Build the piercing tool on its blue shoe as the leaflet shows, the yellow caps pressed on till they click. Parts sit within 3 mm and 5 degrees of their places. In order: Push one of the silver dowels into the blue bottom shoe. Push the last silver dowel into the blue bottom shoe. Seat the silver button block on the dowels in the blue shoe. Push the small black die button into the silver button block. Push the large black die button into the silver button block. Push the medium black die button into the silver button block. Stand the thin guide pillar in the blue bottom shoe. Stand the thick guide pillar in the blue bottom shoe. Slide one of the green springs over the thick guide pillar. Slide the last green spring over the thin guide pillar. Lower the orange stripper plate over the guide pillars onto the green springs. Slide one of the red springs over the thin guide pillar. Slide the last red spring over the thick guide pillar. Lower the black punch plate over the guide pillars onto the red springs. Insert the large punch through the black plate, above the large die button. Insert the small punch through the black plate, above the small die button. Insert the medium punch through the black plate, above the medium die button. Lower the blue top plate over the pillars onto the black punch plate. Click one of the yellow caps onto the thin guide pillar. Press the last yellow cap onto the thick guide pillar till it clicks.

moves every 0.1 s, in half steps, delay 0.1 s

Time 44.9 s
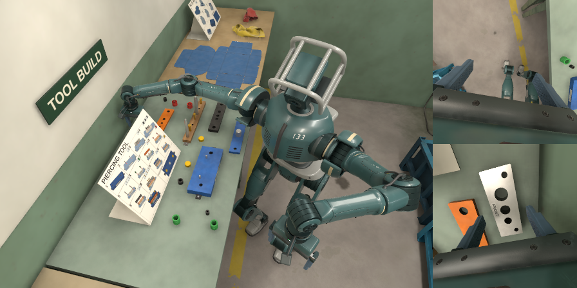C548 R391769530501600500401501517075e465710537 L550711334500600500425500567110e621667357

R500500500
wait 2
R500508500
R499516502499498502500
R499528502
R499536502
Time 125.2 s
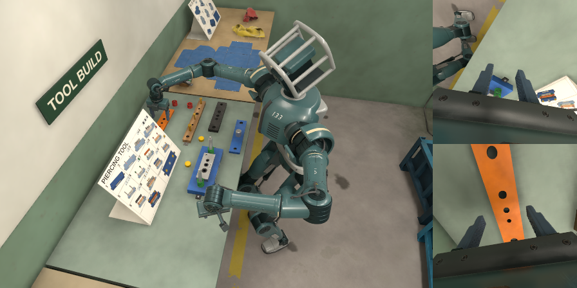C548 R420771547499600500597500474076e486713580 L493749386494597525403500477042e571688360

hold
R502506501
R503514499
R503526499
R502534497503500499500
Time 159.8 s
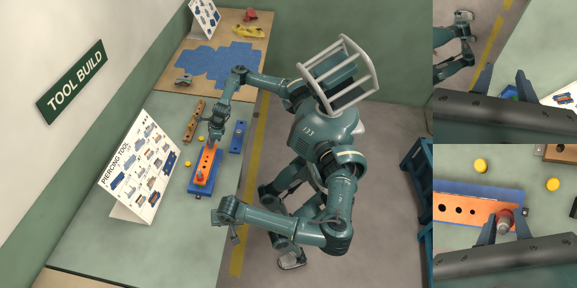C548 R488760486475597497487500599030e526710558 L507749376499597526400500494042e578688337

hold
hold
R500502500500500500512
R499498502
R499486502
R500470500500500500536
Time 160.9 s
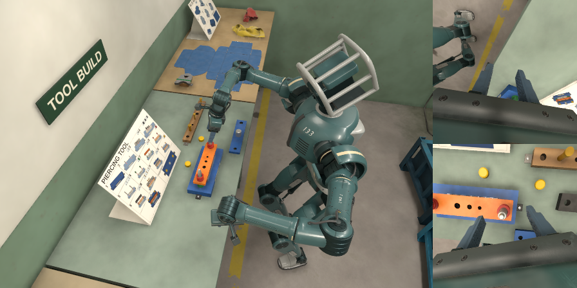C548 R489742489475597499495500600076e526703558 L507749376499597526400500494042e578688337

R509508586498564492500
R511530595498568492500
R513538596498570489500
R512538593495570490500
R512536593495570492500
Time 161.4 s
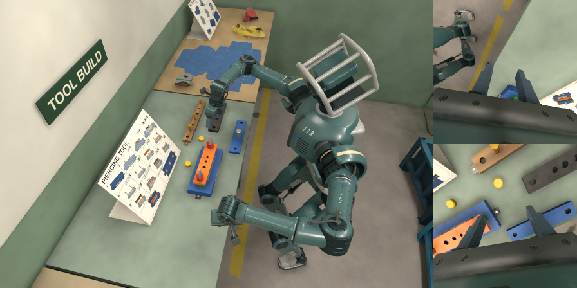C548 R492746513486599509553500584076e535703570 L507749376499597526400500494042e578688337

R512536593494570494500
R511536590493570493500
R511536590492570495500
R510534589492570497500
R511536590492570497500
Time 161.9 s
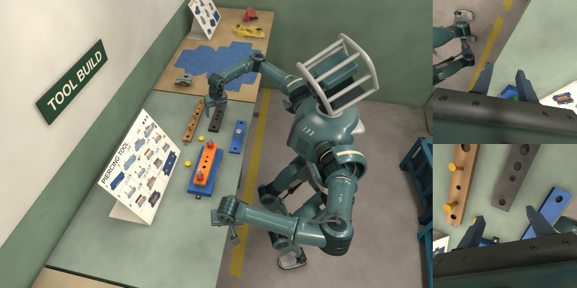C548 R496756538498600507595500532076e549708583 L507749376499597526400500494042e578688337

R509536586491566499500
R508542576491558499500
R507548564493548500500
R504542535497528501500
R501532513500510500500
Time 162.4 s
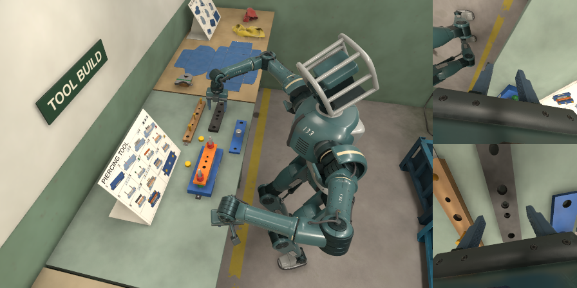C548 R499767559500600500598500479076e564710591 L507749376498597526400500494042e578688337

R500516500500502500500
R500506500
hold
hold
R498506499
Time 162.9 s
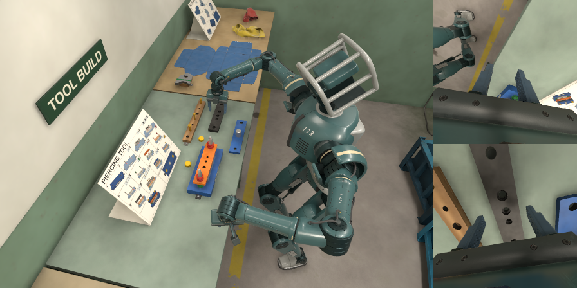C548 R499770559500600500597500477076e565711592 L507749376499597526400500494042e578688337

R501514498
R501528498500498500500
R503536499
R500534500
R500526500
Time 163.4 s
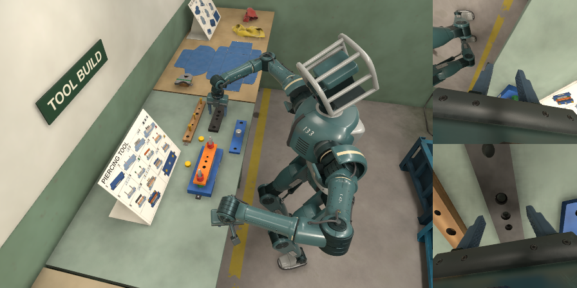C548 R499776559500600500597500477076e565712591 L507749376499597526400500494042e578688337

R500518500
R500510500
R500504500
hold
R500500500502500501460
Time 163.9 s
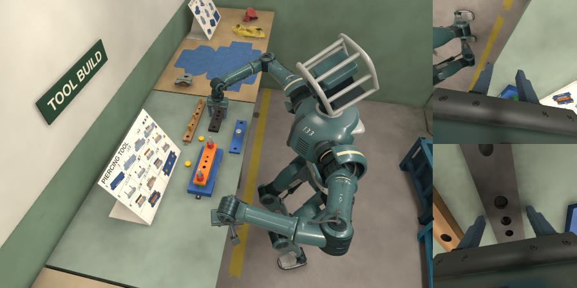C548 R499780559500600500597500477076e564713591 L507749376499597526400500494042e578688337

R500500500500500500460
R500500500500500500460
R500500500500500500460
R500500500500500500460
R500500500500500500490
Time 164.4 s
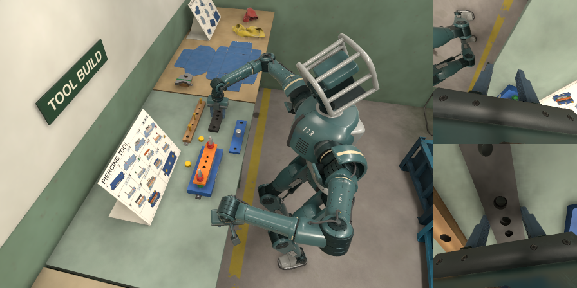C548 R499780559500600500597500477056e564713591 L507749376499597526400500494042e578688337

R500500500500500500490
R500500500500500500490
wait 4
R500492500
R500478500
R498454499
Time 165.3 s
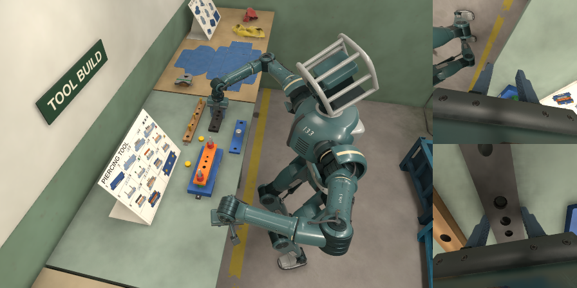C548 R499780559501600500597499478056e564713591 L506749376499597526400500494042e578688337

R494430494501496503500
R486416477501480503500e486482496
R478426460500462500500e465484487
R471446448500452500500e456490479
R472460444500448500500e453494477
